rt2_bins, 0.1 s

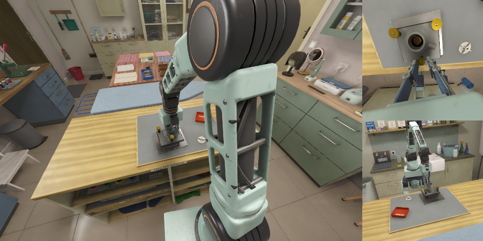R 435 101 120, 0 1 -100, 27 -96 -1, 29. Base. Camera 2 123 649, 71 -11 -69, -16 -99 0

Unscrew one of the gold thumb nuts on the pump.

0 127 131 128 128 128 126 202 128 128 128
